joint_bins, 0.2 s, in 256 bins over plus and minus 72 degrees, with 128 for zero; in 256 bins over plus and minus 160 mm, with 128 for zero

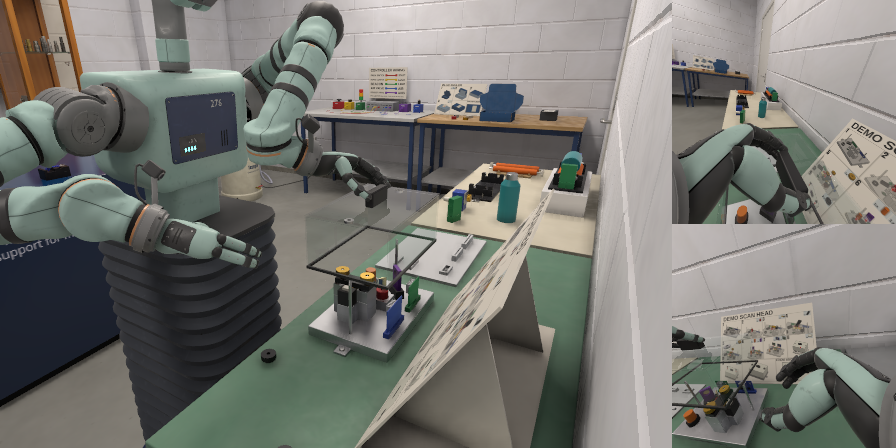R joints -6 75 -2 134 74 -35 83, 389 -235 211, 14 81 -57, 98 -17 0, 35, tips 13 15 104, 20 63 105, 6 63 105. L joints 126 11 -114 96 -139 118 -6, 487 2 259, 82 -1 -57, -1 -100 0, 55, tips 12 -6 104, 17 -73 105, 3 -74 105. Torso joints 315. Base. Camera 803 -643 469, -49 80 -36, 85 52 -2

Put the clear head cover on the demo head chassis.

128 128 128 128 128 128 128 113 128 128 128 128 128 128 128 128 128 128 128 128 128 128 128 128 129 128 128 128 128 128 128 128 128 128 128 128 128 128
